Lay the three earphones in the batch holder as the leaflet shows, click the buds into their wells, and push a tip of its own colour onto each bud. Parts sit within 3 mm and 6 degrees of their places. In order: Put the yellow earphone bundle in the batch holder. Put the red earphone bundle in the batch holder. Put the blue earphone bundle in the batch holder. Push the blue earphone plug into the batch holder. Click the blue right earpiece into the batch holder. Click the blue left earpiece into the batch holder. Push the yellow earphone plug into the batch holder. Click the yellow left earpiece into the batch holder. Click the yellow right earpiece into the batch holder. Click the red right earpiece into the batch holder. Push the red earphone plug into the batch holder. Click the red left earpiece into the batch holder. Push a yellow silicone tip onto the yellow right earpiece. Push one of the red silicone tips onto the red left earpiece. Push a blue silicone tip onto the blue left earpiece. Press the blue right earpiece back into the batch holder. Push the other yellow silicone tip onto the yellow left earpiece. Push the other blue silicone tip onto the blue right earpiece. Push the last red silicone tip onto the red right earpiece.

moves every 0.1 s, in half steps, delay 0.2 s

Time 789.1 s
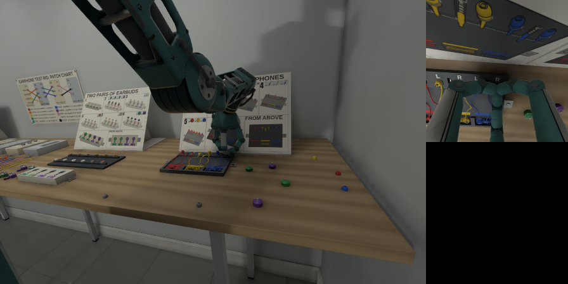C517 R506559402500600500571500430000t500493636i507504636m494504636e487500332

hold
hold
R500490500
hold
hold
R500490500
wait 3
R500488500t500509493i487494489m513493487
Ri487494489m513493487
Ri487494489m513493487
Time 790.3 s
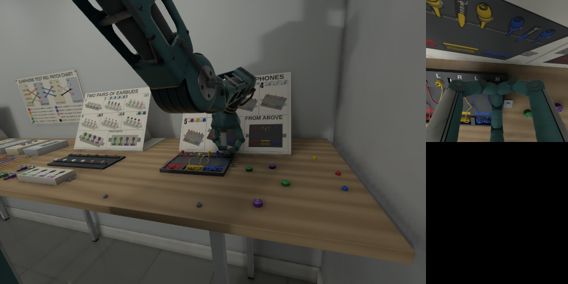C517 R506559402500600500571500430000t500493637i507504636m494504637e487500332

Rt500509492i487494489m513493487
Ri487494489m513493487
Ri487495490m514493487
Rt500510493i487492489m513493489
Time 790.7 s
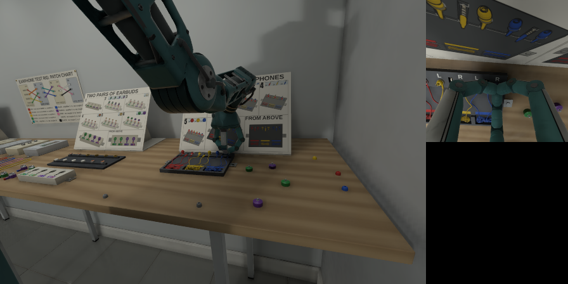C517 R506558403500600501571501430000t500493636i506504636m494503636e487499332

hold
hold
R500504498
R499504496
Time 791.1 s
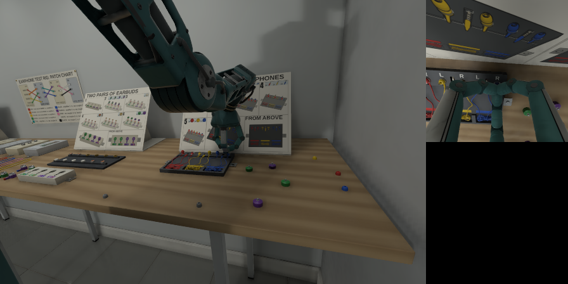C517 R506557403500600500571500430000t500493636i506504636m494503636e487499332

Rt500509494i488493491m512493491
Rt500504497i493496495m506496495
Rt500501499i498499499m501499499
Rt500501499
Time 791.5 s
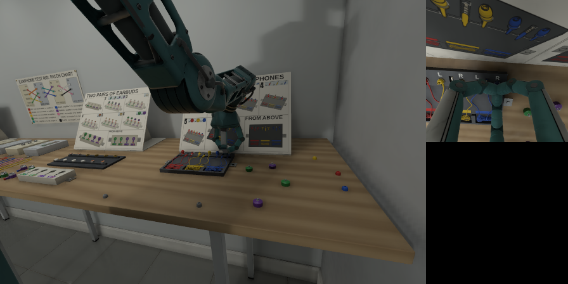C517 R506558402500600500571500430000t500493637i506504636m494504636e487500332

Rt500501499i499499499
R500498502t500498499i501501499m499501499
R500498502500498498500t500495500i504502500m496502500
R500502502t500495500i505503501m495503500
R500506500i504502501
R500508500m498501500
R500508498
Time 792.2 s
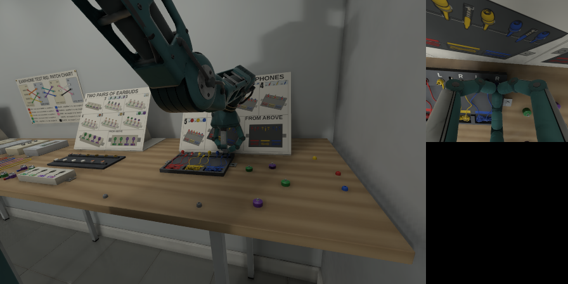C517 R506558403501600500572499431008t500487637i511506636m489506636e487499333

R500508500
R500506500t500501500i499500500m501500500
hold
R500502500
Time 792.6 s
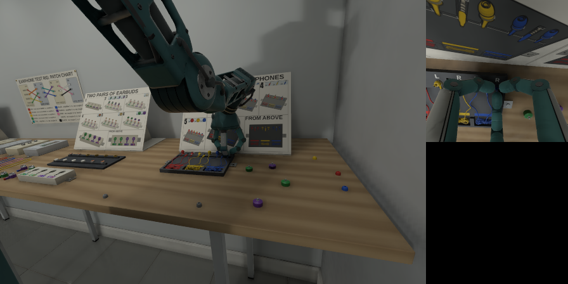C517 R506560402501600500572499431011t500487637i512507637m488507636e487499332

hold
hold
hold
hold
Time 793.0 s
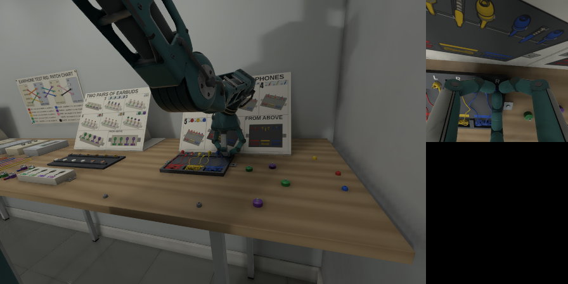C517 R506560403501600500572500431009t500487637i511506637m489506636e487499333

hold
R500496500
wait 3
Rt500505500i496498500m504498500
Ri495497500
R500502500t500505500m504497500
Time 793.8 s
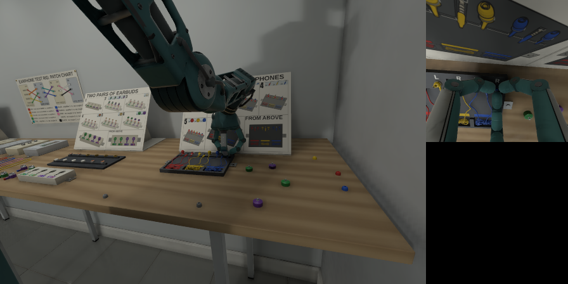C517 R506560403501600500572500431009t500487637i511506637m489506636e487499333

Rt500502498i497498498m503498498
Rt500504496i495497495m505497495
hold
Rm505497496
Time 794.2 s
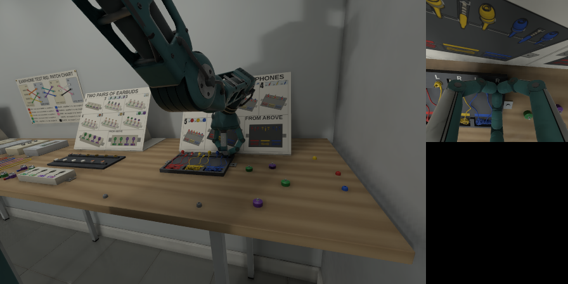C517 R506560403501600500572500431004t500490637i509505638m491505637e487499333

R500502500t500503498
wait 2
R500498500
R500494500
R500492500
R500492500t500503498i496498498m504498497
